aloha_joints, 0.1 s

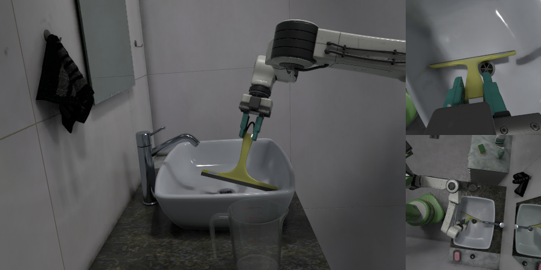R joints 38 104 104 108 93 99 1, 501 -506 212, 48 8 -87, 51 -83 21, 30. Torso joints 401. Camera 1248 265 505, -57 -78 -26, -79 61 -7
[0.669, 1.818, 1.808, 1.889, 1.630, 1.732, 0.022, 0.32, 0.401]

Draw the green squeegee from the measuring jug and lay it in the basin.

[0.743, 1.757, 1.807, 1.752, 1.597, 1.706, 0.207, 0.26, 0.401]
